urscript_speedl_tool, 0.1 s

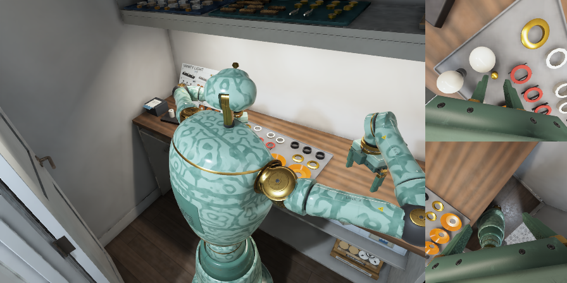R 436 685 597, -1 100 -1, 24 -1 -97, 110. L 51 879 1151, -1 100 -1, 100 1 0, 34. Base. Camera 1772, -7 63 78, 99 10 0

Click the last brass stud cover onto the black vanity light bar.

speedl(in_tool([0.000, 0.000, 0.000, 0.00, 0.00, 0.00]), a=5) # right
rq_move(0) # right
speedl(in_tool([-0.007, -0.001, 0.021, 0.00, 0.00, 0.00]), a=5) # left
rq_move(183) # left
set_base([0.000, 0.000, 0.00])
